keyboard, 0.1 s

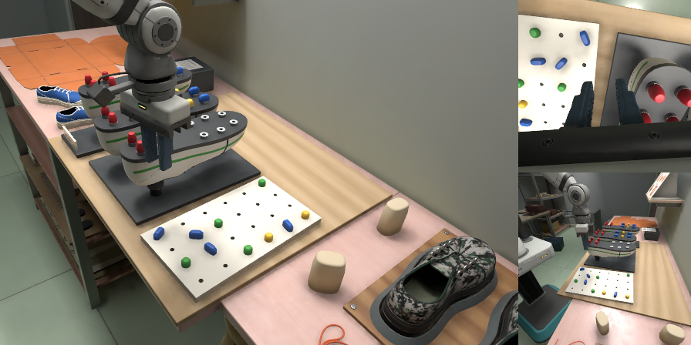R -136 394 561, 0 100 0, -81 0 59, 24. Camera 558, 5 59 81, 100 -9 0

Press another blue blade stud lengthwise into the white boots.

> d1 f19 s10 q3
